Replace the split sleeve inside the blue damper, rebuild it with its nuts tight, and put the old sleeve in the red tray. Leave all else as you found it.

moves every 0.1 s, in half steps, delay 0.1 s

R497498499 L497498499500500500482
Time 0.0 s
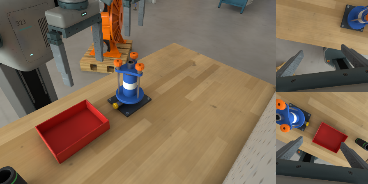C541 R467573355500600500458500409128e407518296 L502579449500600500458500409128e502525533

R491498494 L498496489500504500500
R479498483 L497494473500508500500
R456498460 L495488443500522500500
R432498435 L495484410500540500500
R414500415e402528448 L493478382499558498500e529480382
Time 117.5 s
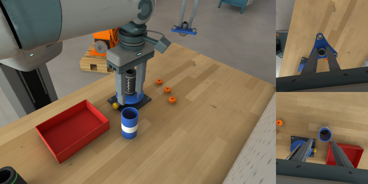C541 R500591352500600500429500429064e428527306 L555567435500600500597500475027e507518504

R495402597
R494416610e532448573
R494436617e536454575
R494474617e540472570
R494516605e540494555
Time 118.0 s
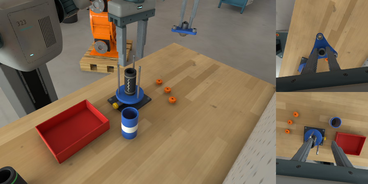C541 R500571373500600500429500429064e433514320 L555568435500600500597500475027e507518504

R493564579
R495598549
R496614522
R496614508
R497604502e519554485
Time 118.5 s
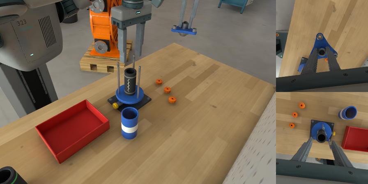C541 R499583389499600499429499429064e441517327 L555568435500600500597500475027e508518504

R496590501
R497570499
R497548499
R496526498
hold
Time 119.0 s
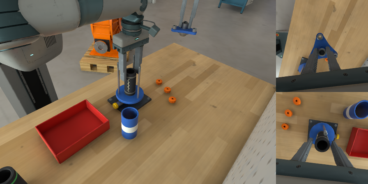C541 R499602389499600500430499429064e444526325 L555567435500600500597500475027e507518504

hold
hold
R497498499502500499460
R497498499502500499460
R497498499500500500460
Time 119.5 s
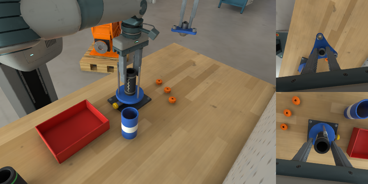C541 R499603389500600500430500429046e444527324 L555567435500600500597500475027e507518504

R497498499500500500490
R497498499500500500490
R497498499499500498490
hold
hold
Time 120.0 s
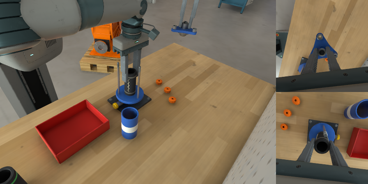C541 R499603389500600500429500429046e444527324 L555567435500600500597500475027e507518504

hold
hold
R496482498
R496462498
R497428499
R497404499
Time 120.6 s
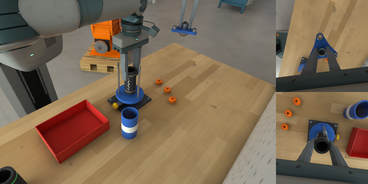C541 R499600389500600500430500429046e444526325 L555568435500600500597500475027e507518504

R496388501e484448516
R496384501e483448518
R496382501e483446521
R494382499e485450524
R493382497e483452526
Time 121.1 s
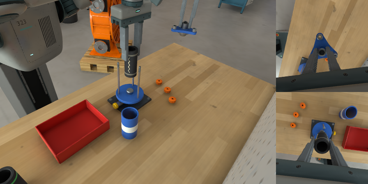C541 R499577389500600500430500429046e440516328 L555567435500600500597500475027e507518504

R487384492e480454521
R469398475e467460498
R444420453e452470467
R419458429e435488433
R403494416e425504410
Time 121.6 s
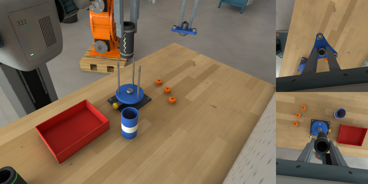C541 R494556385501600499430500429046e433505329 L555568435500600500597500475027e507518504

R398524412501500502500e420520399
R397544415e419532400
R402560419e422542405
R406572421e423550410
R411582425e427556416
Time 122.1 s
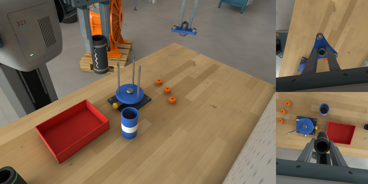C541 R474563366501600500430500429046e416508308 L555568435500600500597500475027e508518504

R415590432e429560423
R423598439
R432606445
R443616454
R457622464e468574456
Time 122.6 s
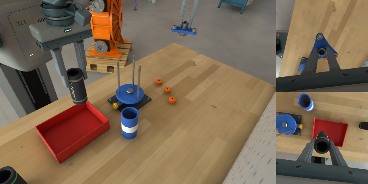C541 R458584352500600500430500429046e401521292 L555567435500600500597500475027e508518504

R471622478e487566470
R484616491e503560479
R492596498e510550486
R497574502
R498550501
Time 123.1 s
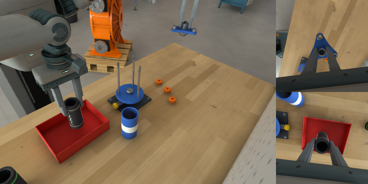C541 R453609348500600500430500429046e397535285 L555567435500600500597500475027e508518504

R498534501
hold
R498506501
hold
hold
R497498502500500500520
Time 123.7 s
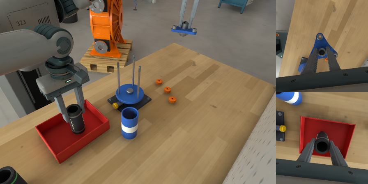C541 R453615348500600500430500429046e398539284 L555567435500600500597500475027e508518504

hold
hold
hold
R497496499
R497482499
R497464499
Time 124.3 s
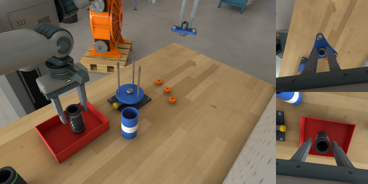C541 R453615348500600500430500429066e399539284 L555567435500600500597500475027e508518504

R497436499
R494420492500500500512
R480420467e452468494
R465434434
R448458405
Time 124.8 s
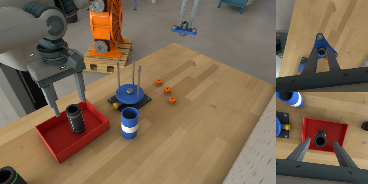C541 R452602346500600500430500429078e395534284 L555567435500600500597500475027e508518504

R440478386500500500500
R436494379e380544468
R436502377e382546475
R436506379e387546482
R436510379e394546489
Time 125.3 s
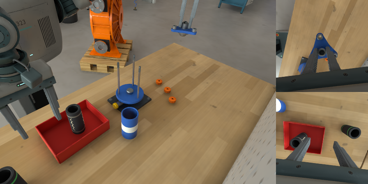C541 R440598321500600501430501429078e370540277 L555567435500600500597500475027e508518504

R439514380
R440516386
R453514409
R464510435
R482504466
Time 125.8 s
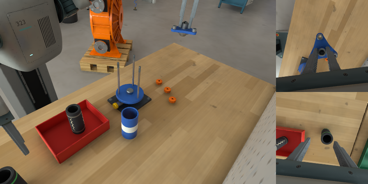C541 R428601297500600501430501429078e348550276 L555567435500600500597500475027e508518504

R491500487
hold
hold
hold
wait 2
R501496504
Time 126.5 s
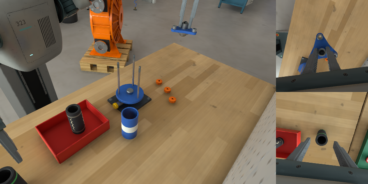C541 R427602294500600500430500429078e345552276 L555567435500600500597500475027e508518504

R502496506
hold
hold
hold
R497514502499500498497
R496530501
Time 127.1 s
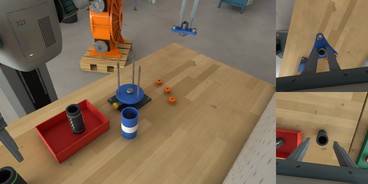C541 R427602295500600500430500429078e346551276 L555567435500600500597500475027e508518504

R496554501500500500497
R497566502
R497562502500500500497
R498546504
R498526501
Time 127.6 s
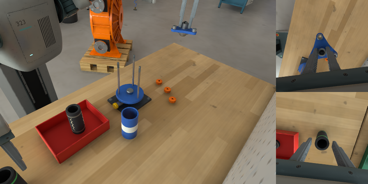C541 R427612295500600500430500429069e345555276 L555567435500600500597500475027e508518504

hold
hold
hold
R499498503500500500497
R499498503500500500496
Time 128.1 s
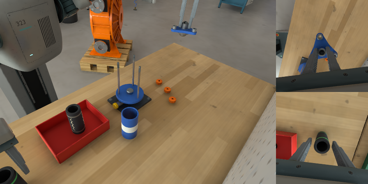C541 R427616295500600500430500429069e344556276 L555567435500600500597500475027e508518504

hold
R498498501500500500497
hold
R497496502500500500497
hold
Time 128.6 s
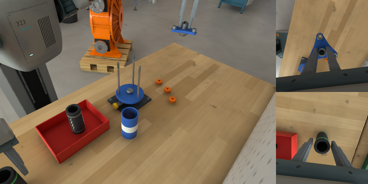C541 R427616295500600500430500429059e344556276 L555567435500600500597500475027e508518504

R497496502499500498497
R498498501
R498498501500500500497
R499498503
R499498503500500500497
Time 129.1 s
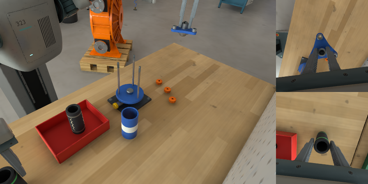C541 R427616295500600500430500429053e344556276 L555567435500600500597500475027e508518504

hold
R498498501500500500497
R497498502500500500500
R497498502500500500497
hold
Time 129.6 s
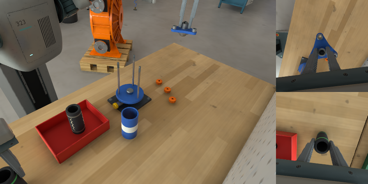C541 R427616295500600500430500429046e344556276 L555567435500600500597500475027e508518504

hold
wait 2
R498482501500500500497
R501462504500500500496e510478501
R511434517500500500508e526466499
R522412533
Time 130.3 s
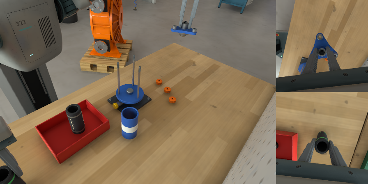C541 R427613295500600500430500429043e344555276 L555567435500600500597500475027e508518504

R538402554 L498494504
R548398569
R558400579
R561404584
R564408587e600422520
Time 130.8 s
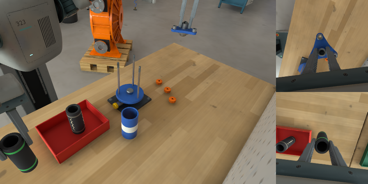C541 R436593307500600500430500429043e357545276 L555567435500600500597500475027e508518504

R565410589
R566412591
R566414591
R567418592
R570420593e601428553
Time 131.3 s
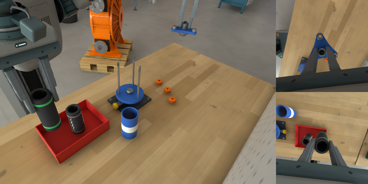C541 R450575325500600500430500429043e378528282 L555567435500600500597500475027e508518504

R571422595e598428560
R570424597e595432566
R570428597e596440571
R571432599e595444576
R574436600e593448582
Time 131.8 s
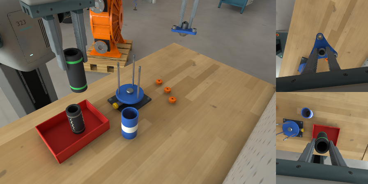C541 R466559346499600500430500429043e398513295 L555567435500600500597500475027e508518504

R575440601e592452587
R576446603e591460593
R577454605e589466597
R579468606e590476601
R579484606e588484602
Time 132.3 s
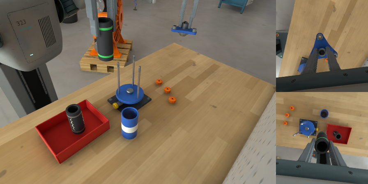C541 R483547368499600500430499429043e417503314 L555567435500600500597500475027e508518504

R576512603e584502593
R570544593e578516577
R552580571
R533606545
R514616522
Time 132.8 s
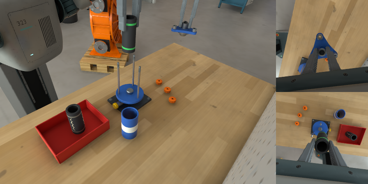C541 R498555388499600499430499429043e434503332 L555567435500600500597500475027e507518504

R502616506
R497612499e520552477
R496612501e519552478
R496610501e521552481
R496606501e522554483
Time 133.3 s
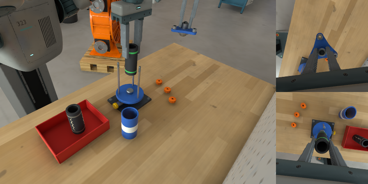C541 R499580389500600500430500429043e439513329 L555567435500600500597500475027e507518504

R496590498
R496566498
R496536501
R496514501
hold
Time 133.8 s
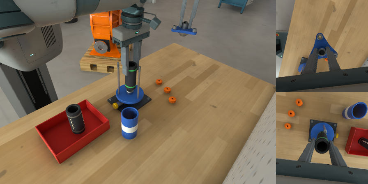C541 R499596389500600500430500429043e442522326 L555567435500600500597500475027e507518504

hold
hold
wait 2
R495496496
hold
hold
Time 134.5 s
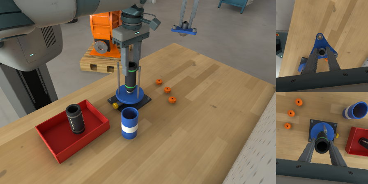C541 R499596389500600500430500429043e443522326 L555567435500600500597500475027e507518504

hold
R496498498
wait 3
R497502499
R497506499
R496510501
R496512501
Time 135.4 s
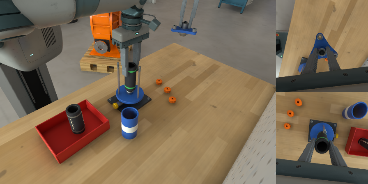C541 R499597389500600500430500429043e443523325 L555567435500600500597500475027e507518504

R496512501
R497512499
R496512498
R496512498
R496512498
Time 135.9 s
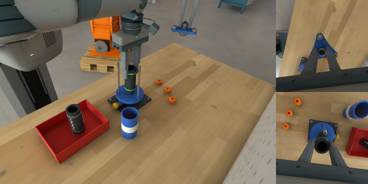C541 R499600389500600500430500429043e443524325 L555567435500600500597500475027e507518504

R497512499
R497512499
R497512499
R497506499500500500508
R494502499500500500508
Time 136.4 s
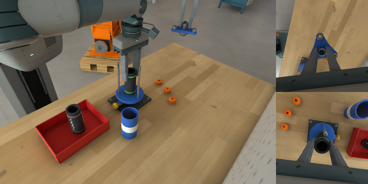C541 R499603389500600500430500429045e444526325 L555567435500600500597500475027e507518504

R494500499500500500508
hold
R496500498500500500508
hold
hold
R497498499500500500508
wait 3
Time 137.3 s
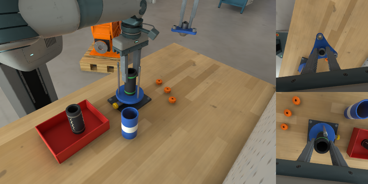C541 R499603389500600500430500429047e444526325 L555567435500600500597500475027e507518504

hold
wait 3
R497496499500500500519
R497498499
hold
hold
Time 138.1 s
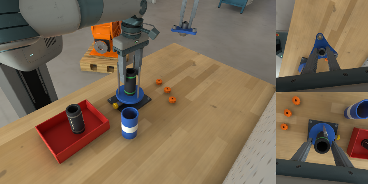C541 R499603389500600500430500429066e444526325 L555567435500600500597500475027e507518504

hold
R494488499
R494474499
R496446498
R496418498
R497398499
R496390498500500500522e485452517
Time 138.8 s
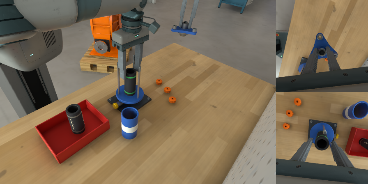C541 R499596389500600500430500429066e443523325 L555567435500600500597500475027e507518504

R495396479e477456506
R497408449e469466487
R499434412e463488462
R498462383e459504446
R500496370
